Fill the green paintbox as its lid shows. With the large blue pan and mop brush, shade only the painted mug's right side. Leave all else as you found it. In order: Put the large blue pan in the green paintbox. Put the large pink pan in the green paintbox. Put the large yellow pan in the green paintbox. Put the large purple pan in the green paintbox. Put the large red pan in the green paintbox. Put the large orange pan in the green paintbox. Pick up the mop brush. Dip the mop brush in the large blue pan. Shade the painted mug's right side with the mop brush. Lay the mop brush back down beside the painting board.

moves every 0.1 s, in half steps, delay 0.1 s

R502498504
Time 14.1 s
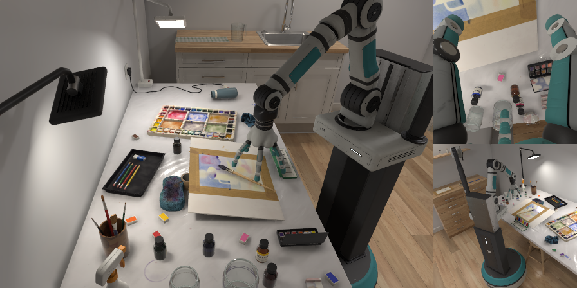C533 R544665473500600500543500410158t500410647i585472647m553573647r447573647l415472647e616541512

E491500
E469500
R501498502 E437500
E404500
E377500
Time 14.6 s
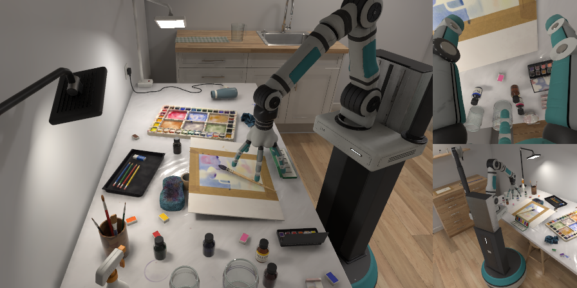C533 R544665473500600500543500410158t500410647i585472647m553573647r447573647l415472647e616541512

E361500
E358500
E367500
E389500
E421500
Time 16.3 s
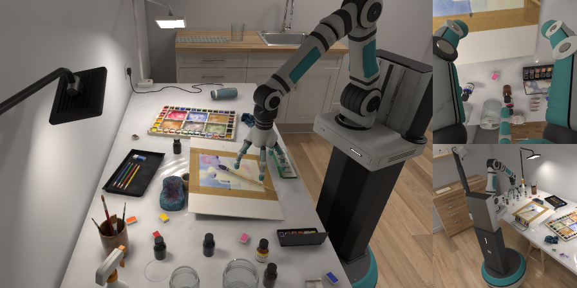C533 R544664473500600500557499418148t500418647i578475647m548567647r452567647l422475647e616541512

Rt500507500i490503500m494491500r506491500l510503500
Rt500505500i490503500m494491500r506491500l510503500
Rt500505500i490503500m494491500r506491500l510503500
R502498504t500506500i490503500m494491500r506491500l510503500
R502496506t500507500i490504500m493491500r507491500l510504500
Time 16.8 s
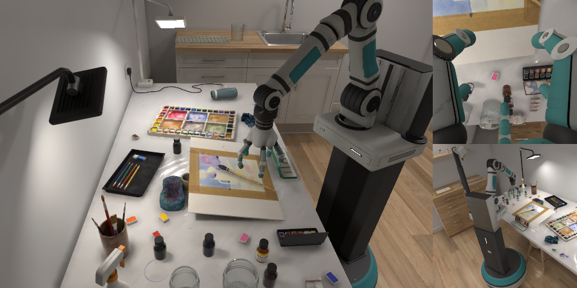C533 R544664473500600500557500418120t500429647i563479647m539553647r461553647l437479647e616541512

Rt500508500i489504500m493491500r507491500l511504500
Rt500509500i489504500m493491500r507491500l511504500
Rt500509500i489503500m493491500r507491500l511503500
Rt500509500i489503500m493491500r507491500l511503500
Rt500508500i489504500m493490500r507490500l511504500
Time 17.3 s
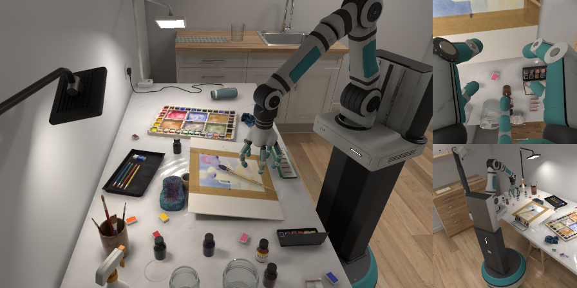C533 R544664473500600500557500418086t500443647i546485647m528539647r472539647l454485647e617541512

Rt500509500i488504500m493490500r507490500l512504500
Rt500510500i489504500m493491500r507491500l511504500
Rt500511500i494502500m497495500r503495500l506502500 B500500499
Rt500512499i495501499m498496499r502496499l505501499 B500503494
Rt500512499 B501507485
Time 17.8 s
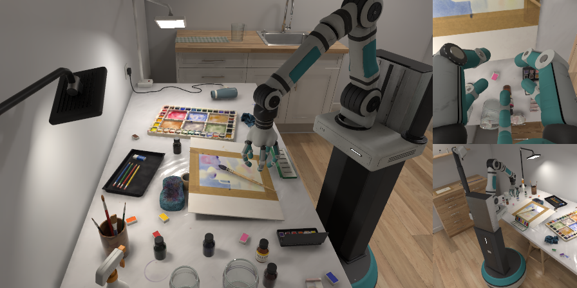C533 R544664474500600500556500417060t500456647i534489647m521529647r479529647l466489647e617541512

Rt500503499i493502498m496495498r504495498l507502498 B501512475
Rt500509496i483506493m489486493r511486493l517506493 B502516466
Rt500501500i501500500m500501500r500501500l499500500 B503521457
Rt500503500i498501500m499498500r501498500l502501500 B503524448
Rt500508498i493502497m496494497r504494497l507502497 B503528440
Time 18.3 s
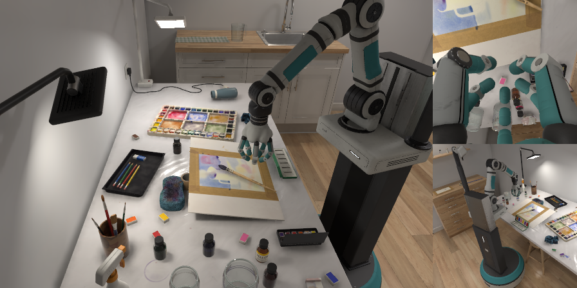C533 R540664480500600499546499411041t500467645i525492644m515521644r485521644l475492644e617541510

Rt500499501i505498502m503504502r497504502l495498502 B504531434
Rt500498501 B505533429
B506534425
Rt500499501 B506536422
B506537421
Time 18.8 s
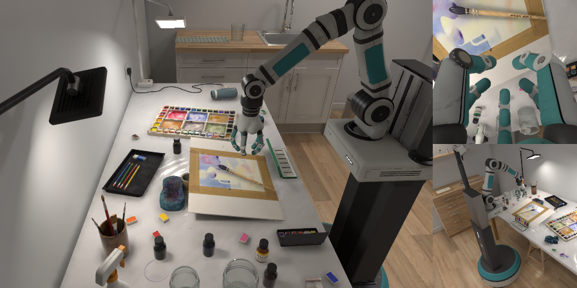C533 R534664496500600499521499402049t500467646i530490646m519526646r481526646l470490646e616541505

B505537420
Ri501500500l499500500 B505536421
B505535424
B505534428
B505532432
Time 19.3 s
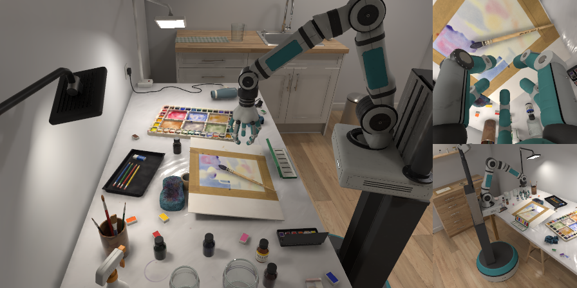C533 R533664515500600499491499400050t500467646i532490646m519526646r481526646l468490646e614541499

B505528438
B504525446
B502521454
B502517462
B501513472
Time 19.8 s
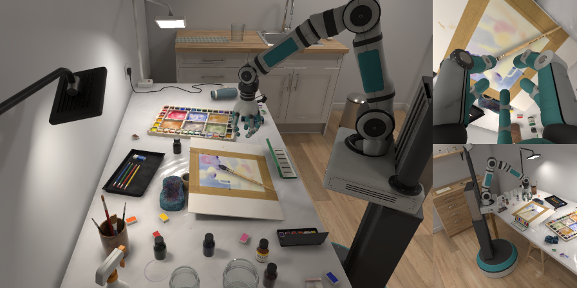C533 R536664529500600500469499405050t500467646i532490646m519526646r481526646l468490646e611541495

B501509482
B500504491
hold
hold
hold
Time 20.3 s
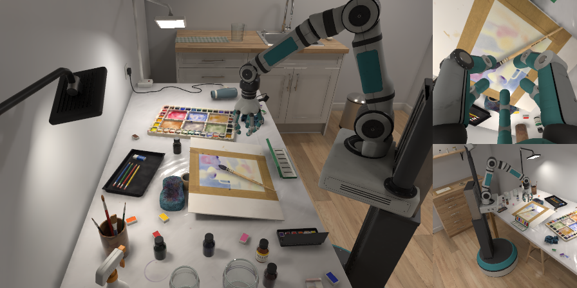C533 R537664531500600500466499406050t500467646i532490646m519526646r481526646l468490646e610541495

hold
R495504465500494500500t500501500i499500500l501500500
R488508429500486500500
R481512400500482500500
R478516384500478500500
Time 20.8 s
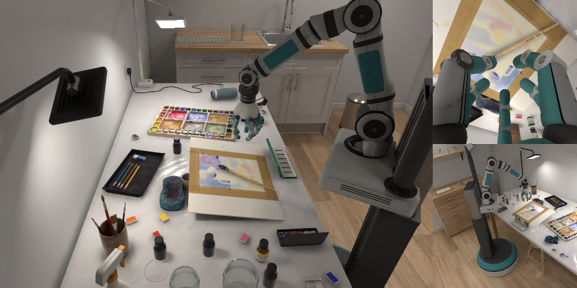C533 R534666521500600500472500404049t500468646i531490646m519526646r481526646l469490646e610541492

R483518375499476502500
R489518375499476502500
R499518375499474502500
R506518376499474502500
R511518375497474500500
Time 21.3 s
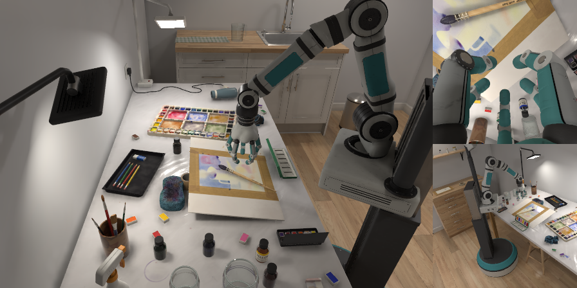C533 R531671486500600501495501400049t500468646i531490646m519526646r481526646l469490646e607541483

R520520374497472500500
R530520378499472502500
R540520381499472502500
R549522386497470500500
R557522389498470499500
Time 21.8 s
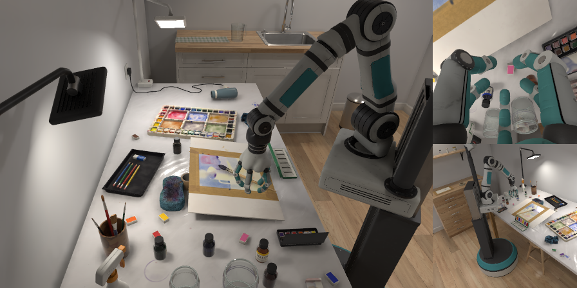C533 R540678450499600501524501403049t500468646i531490646m519526646r481526646l469490646e608541470

R566522394498472499500
R573520397497472500500
R583520405497472500500
R589520410498472499500
R595520415498474499500
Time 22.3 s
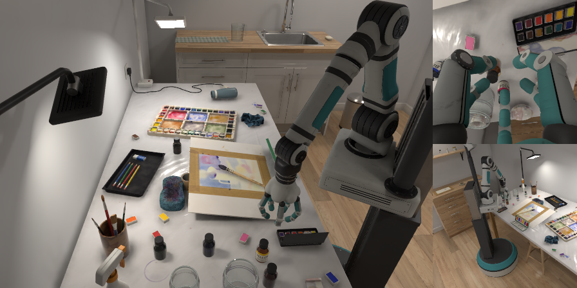C533 R561684423499600501549501413049t500468646i531490646m519526646r481526646l469490646e612541460

R598520420497474500500
R605518428498474499500
R607518432498476499500
R609518439498476499500
R604520445498478499500
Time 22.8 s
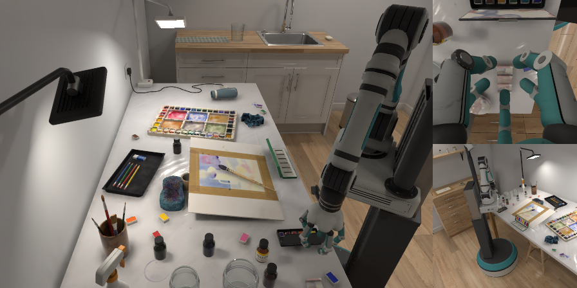C533 R586689404499600501566502425049t500468646i531490646m519526646r481526646l469490646e618542453

R577534462498484499500
R546552478497490497500
R520554491
R506544499
R500524503
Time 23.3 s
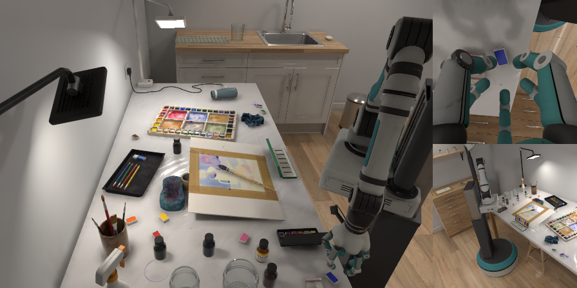C533 R601700397499600500574501433049t500468646i531490646m519526646r481526646l469490646e621546440

hold
hold
hold
R499500502
hold
R502512501
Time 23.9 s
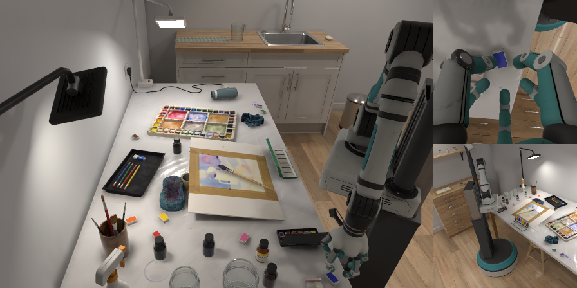C533 R601702397500600500574500433049t500468646i531490646m519526646r481526646l469490646e619548438

R502534501500502500500
R502548501500504500500
R499548502
R500540503
R500532503500500500500
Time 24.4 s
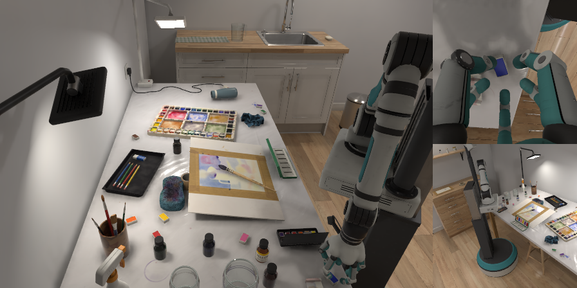C533 R601712397500600500573500431049t500468646i531490646m519526646r481526646l469490646e616554430

R502526501
R502520501
R500512503
hold
hold
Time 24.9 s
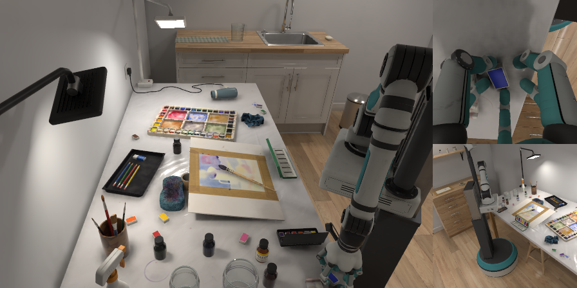C533 R601718397500600500573500431049t500468646i531490646m519526646r481526646l469490646e614559425

hold
hold
hold
R497500503
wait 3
Rt500503500i497501500m498498500r502497500l503501500
Rt500506500i494502500m496495500r504495500l506502500
Rt500509500i491503500m494492500r506492500l509503500
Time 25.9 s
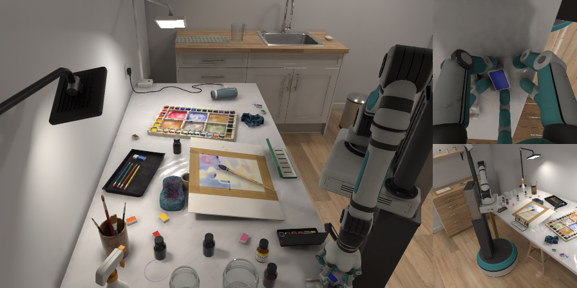C533 R600719397500600500573500431048t500468646i531490646m519526647r481526647l469490646e613559425

Rt500510500i490504500m493491500r506491500l510504500
Rt500502499i496502498m498497498r503496498l504502498
Rt500505497i495502496m497496496r505492495l506502496
Rt500507495i493502495m496494495r506488493l509502494
Rt500505497i498500498m499498498r502492496l504501497
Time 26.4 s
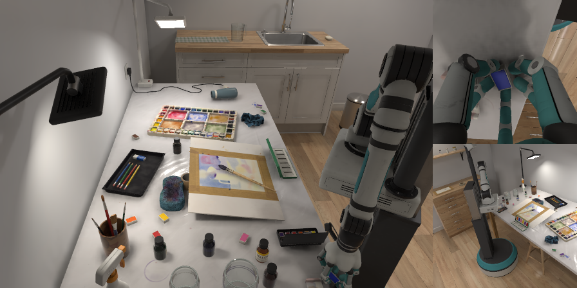C533 R600719397500600500573500431033t500474647i520494645m513518645r486522647l477493646e613559425

Rr500492497l502500499
Rr499492497
hold
hold
R500468503
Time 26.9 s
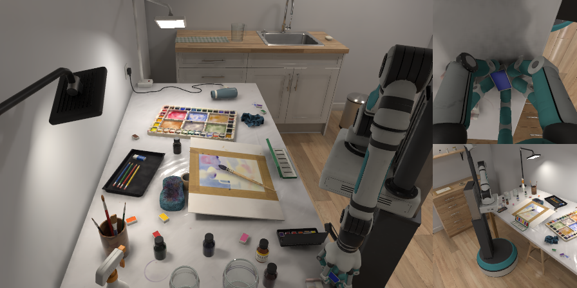C533 R600719397500600500573500431031t500474646i518494643m512516643r486522646l477492645e613559425

R500434503
R500402503
R495384503500502500500t500506498i499501500m499499500r502491497l504501499
R473386517501508498500t500507497i498501499m498498499r503490496l506502498
R447402534500514497500t500508497i497501499m498497499l507502497
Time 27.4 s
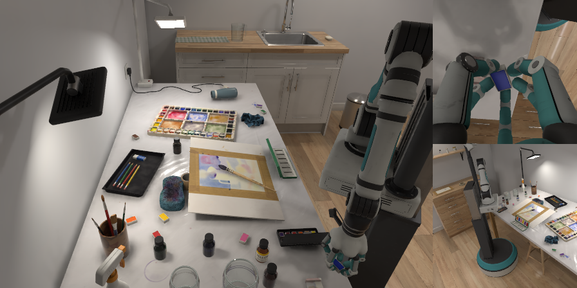C533 R600699397499600500572500431031t500474646i518494643m512516643r486521646l477492645e620546441

R417442551500520497500r503489495
R396480565501528496500m499499499
R388498574501532496500
R389500580500532497500
R393498583500534497500
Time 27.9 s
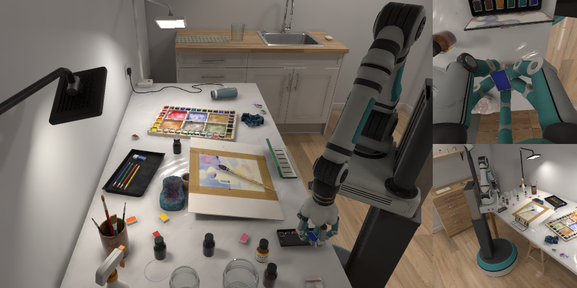C533 R577686411503600499556497417029t500474646i516495642m510514642r486521646l478492645e617541456

R400500588500538497500
R403500594498540499500
R409500602498542499500t501508496r501489496l505501498
R422500609500544497500
R432500615498546496500
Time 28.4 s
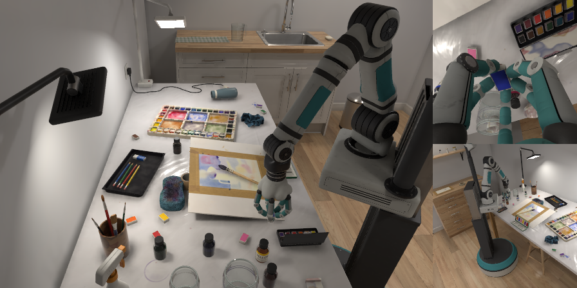C533 R550686435505600495524494403029t500474646i516495642m510514642r486521646l478492645e605543464

R447500622497550497500
R466500630497554497500
R489500633497556497500
R511500633496554499500
R533500627496552499500i498501499m500499500r501488496
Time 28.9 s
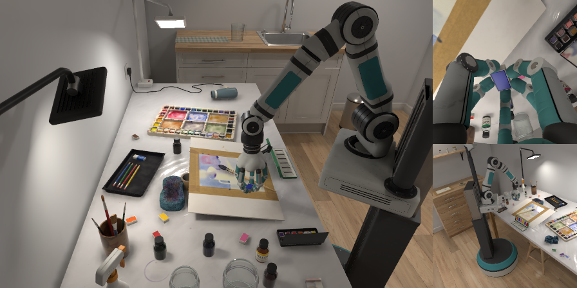C533 R538686468506599488476490403029t500474646i516495642m510514642r486521646l478492645e599544478

R551500624496550499500
R567500617497548500500
R580500611497546500500
R589500603497542500500
R595500598498538499500
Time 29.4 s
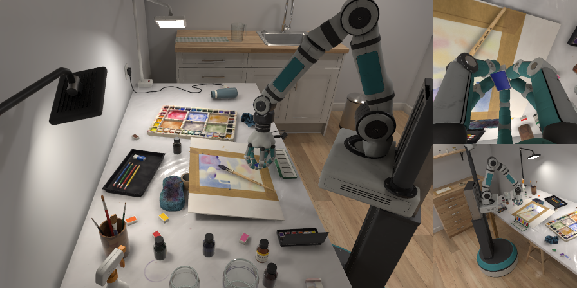C533 R551686500499598482436485425029t500475646i515495642m510513642r484521646l477492646e608541491

R602500591498536499500
R605500586497534500500
R609500581497532500500
R610504577498530499500t501507497i499499499r503488495l505502498
R604520572498528499500
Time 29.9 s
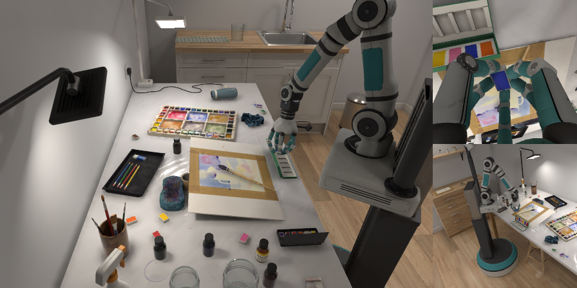C533 R578686525491597479415482451029t500475646i515496642m510513642r484521646l477492646e621539499

R590538563498526499500
R552560540501516498500
R517574517501506498500
R497568503
R496550499
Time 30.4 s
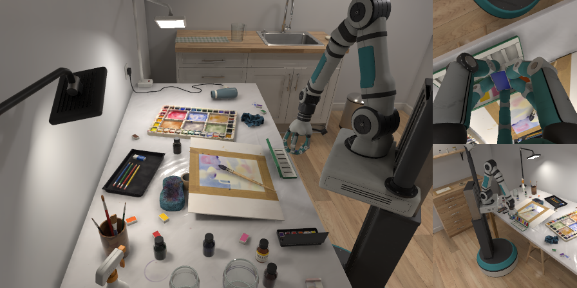C533 R595698538487597480407481468029t500475646i515495641m510513642r484521646l477492646e622544515

R498526499
Rt501506498i501499501m501502501r502490496l503502499
Rt501505498i502499501m501503501r501491496l502502499
Rm502503501
Ri502499502m501502501
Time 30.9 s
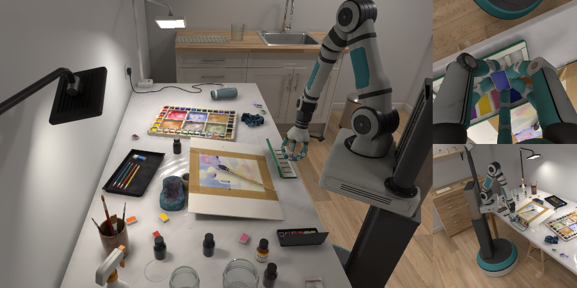C533 R595705538488597480407481468030t500474646i516495642m510514642r484521646l477492646e618548521

Rr502492497
R501500498
hold
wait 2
R495510496504496501500
R487522494506490502500
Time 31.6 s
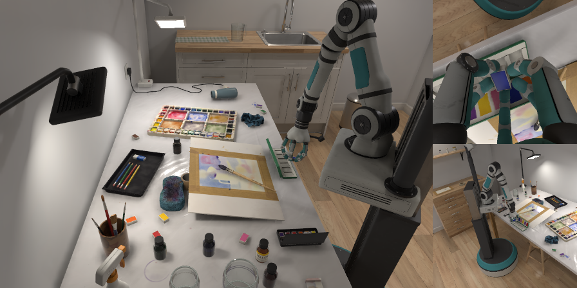C533 R594705538487597480407481467032t500474646i518494644m512516643r484521646l476492646e617548521

R484528492506488502500
R485528493506490502500
R491526495504494501500
R496522499
R500516500
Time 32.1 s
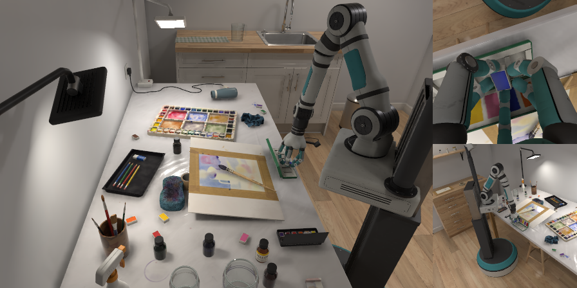C533 R591712537488598484411482459032t500474646i518494644m512516643r484521646l476492646e612552525

R503512500
R501510498
R500508500
hold
Rt500503498i500500499r502494497l502501499
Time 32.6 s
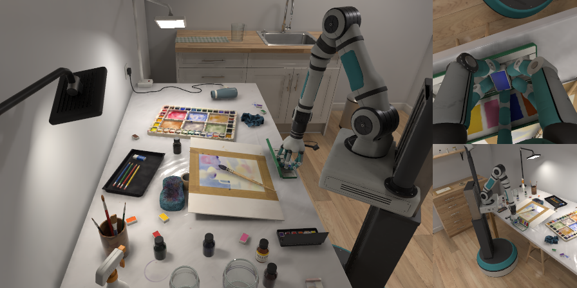C533 R591716537488598484411482459032t500475646i518494644m512516643r484522646l476492646e610555528

Rt500501500i500500499r501498499l501500500
Rt500499500i501500500r500499500l500499500
Rm501501500r499500500l499499500
Rt500498501i502499501l499499500
Rt500497501m501502500r499500499l499500500
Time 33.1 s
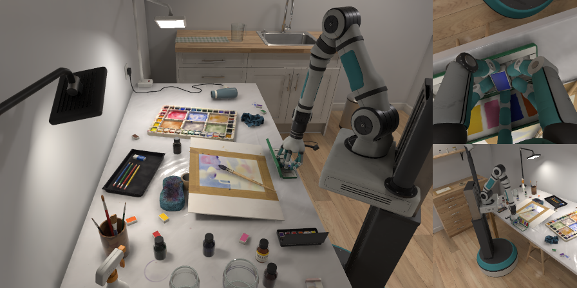C533 R591716537488598484411482459033t500475645i519494643m512516643r484523647l476492646e610555528

Rt500495501i504499501m502503501r498501500l497499500
Rt500494501m502503500r498502499l497499500
Rt500494501
Rt500494501
Rt500494501
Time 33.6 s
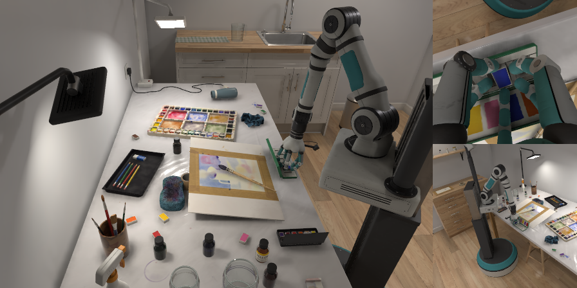C533 R591716537488598484411482459038t500472645i522493645m514519643r482524646l473491646e610555528

Rt500494502
Rr498502501
hold
Rr498503501
R503494500t500494503i501499500r498504501l499500500
R506464499t500493503
R507428498r499502501
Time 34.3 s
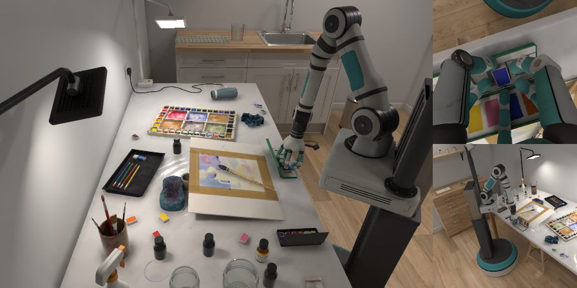C533 R591715537488598484411482459044t500467647i523492645m514520643r480527646l472491646e610555528

R500400487500498500500t500501500i504499501m502503502r501499500l498499500
R483394473501494498500t500503498i506499501m504505502
R448428450503484497500t500503499m504505503
R416468429503474497500i504499501
R399490418503470497500m502503501
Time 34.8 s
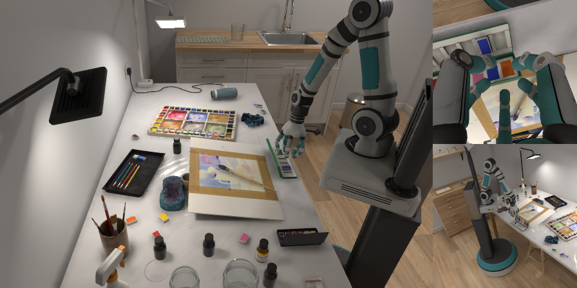C533 R584693529490598485414484451048t500467647i529491646m518524646r481526647l470490646e620540505

R399498412504472498500i502499501
R407500406504472498500
R412500400503472500500
R417500396503472500500
R422500393503470500500
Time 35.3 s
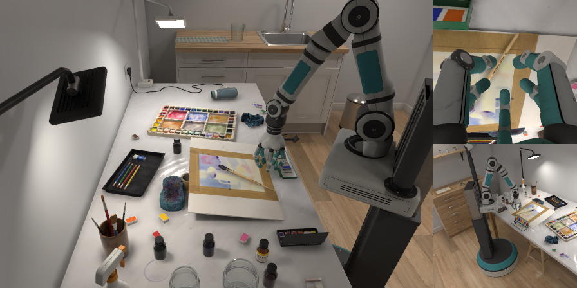C533 R558692504497599489430490430049t500467647i531490647m519526646r481526647l470490646e609541494

R430498386503470500500
R440498381504470501500
R445500378504470501500
R451500377503470500500
R459500373503472500500
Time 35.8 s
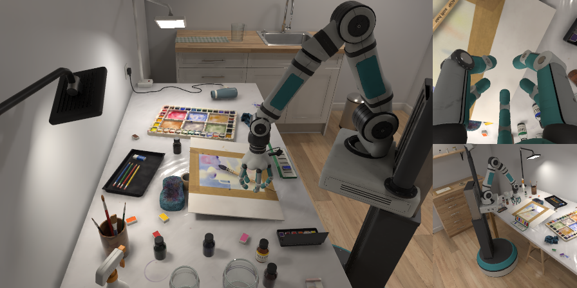C533 R541692472501600494452495413049t500467647i531490647m519526646r481526647l470490646e599545480

R466500371504472501500
R474500370504472501500
R479504377502474501500
R485522408502480501500
R491544441500488500500
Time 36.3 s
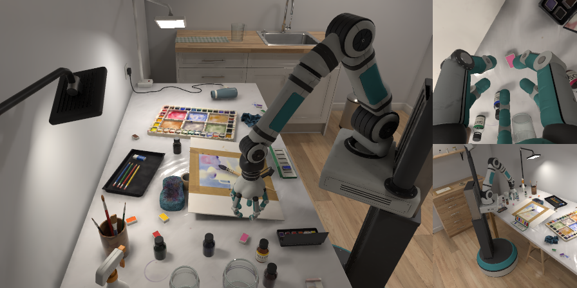C533 R533693439501600499475499403049t500467647i531490647m519526646r481526647l470490646e592550464

R497552472499494502500
R501546493
R503526500
hold
hold
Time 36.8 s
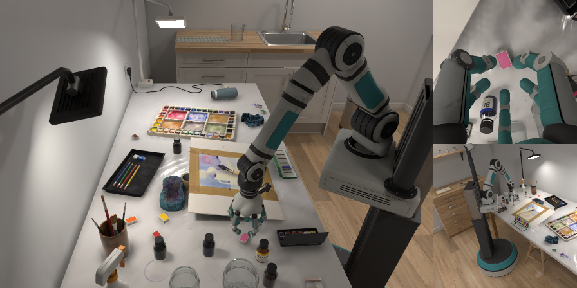C533 R532704434501600499478500402049t500467647i531490647m519526646r481526647l470490646e585557457

hold
hold
R503520503
R504542501
R503548500
R503540500
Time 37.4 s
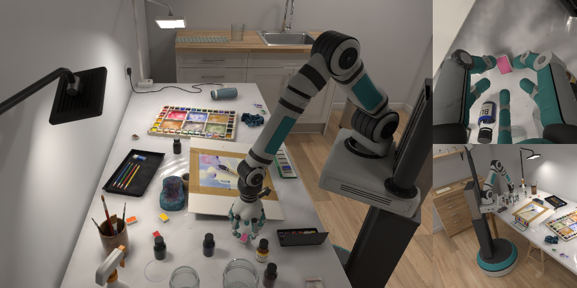C533 R532710434501600499478499402049t500467647i531490647m519526646r481526647l470490646e582560456

R504532501
R502526501
R502520501
R502514501
R503508500
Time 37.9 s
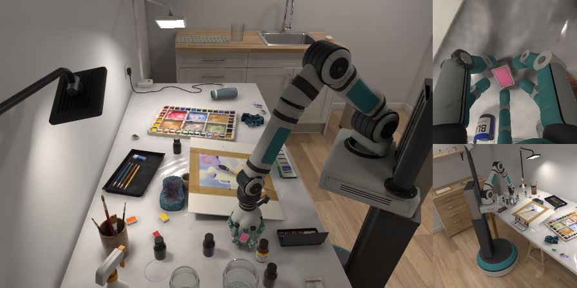C533 R532718434501600499478499402049t500467647i531490647m519526646r481526647l470490646e577566454

hold
hold
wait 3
R503496503
hold
hold
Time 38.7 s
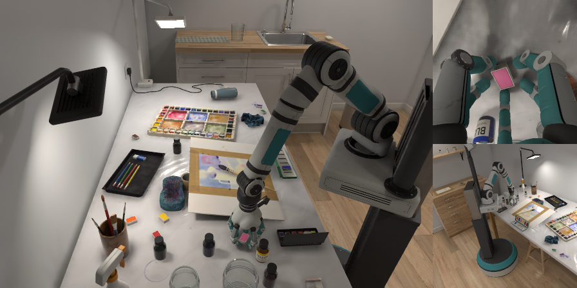C533 R532719434501600499478499402049t500467647i531490647m519526646r481526647l470490646e577566454

hold
Rt500504500i497501500m498498500r502497500l502501500
Rt500507500i493502500m496495500r504494500l506502500
Rt500510500i490503500m494492500r506492500l509503500
Rt500506500i490503500m494491500r506491500l510503500
Rt500500499i495502499m497496500r501500499l504502500
Ri496502500m497496500l504502500
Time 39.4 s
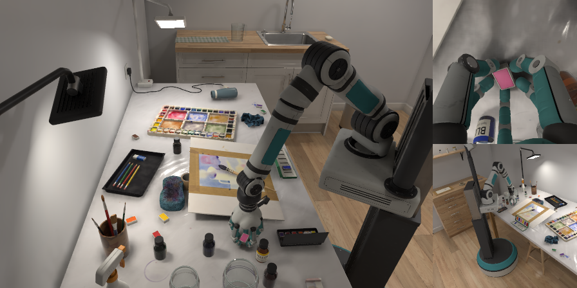C533 R532718434501600499478499402036t500474648i523492647m514520647r484522648l477492646e577566454

Rt500507497i497501498m498498498r504494496l502501498
Rt500511497i492502496m496495496r507489495l507502496
R502488501r507489496
R502468501
R502440501
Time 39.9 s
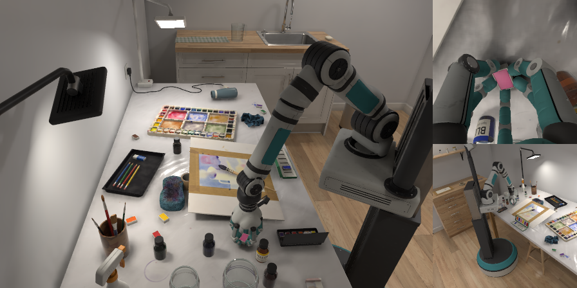C533 R532718434501600499478499402032t500475647i518495645m512516645r485522647l481494645e577566454

R503414500r506489495
R505402517500502500500m496497498r507488495
R507404545498508499500
R511430579497516497500t500510496i492501497r507487494l507502497
R515468608496524499500t500511495i491501496m495496497r508486493l508502496
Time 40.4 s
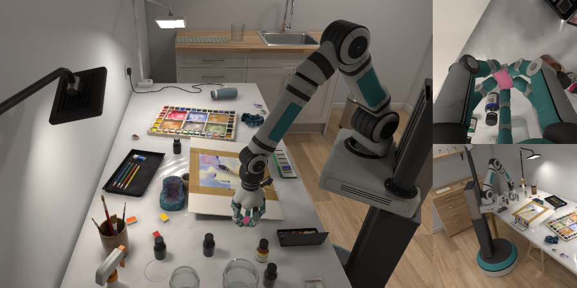C533 R533694440501600498474498403032t500475647i518495645m512516645r485521647l481494645e592550465

R521494626496528499500m494495497l509502496
R527500628496528499500t500510496i493500497m495497498r507487494l507501497
R534498626496528499500t500510495i492500496m495496498r507486493l508502496
R541498624497528500500t500511495i491500496m494496497r508485493
R548498622497528500500
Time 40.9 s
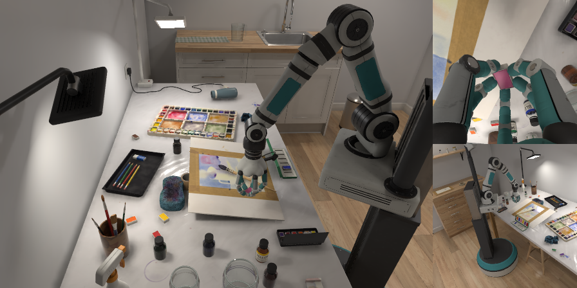C533 R539692470501600493453494412031t500475647i518495645m512516645r485521647l481494645e596546478

R553500618497530500500l509502496
R559500618496530502500
R564498614496528502500
R570500611497528500500
R575500608497530500500
